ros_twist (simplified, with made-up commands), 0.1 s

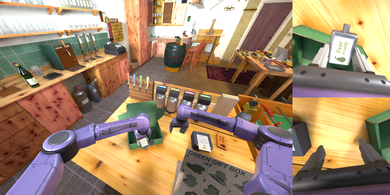R 487 -316 132, 1 0 -100, 22 98 0, 85. L 463 -61 128, 0 0 -100, -18 98 0, 57. Base. Camera 134 -17 766, 77 -15 -63, -19 -98 0

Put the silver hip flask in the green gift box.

right_twist: {linear: {x: -0.064, y: -0.228, z: 0.005}, angular: {x: -0.01, y: -0.01, z: -0.22}}
right_gripper: {position: 0.085}
left_twist: {linear: {x: 0.211, y: 0.088, z: -0.032}, angular: {x: 0.00, y: 0.04, z: -0.39}}
left_gripper: {position: 0.053}
cmd_vel: {linear: {x: 0.000, y: 0.000}, angular: {z: 0.00}}
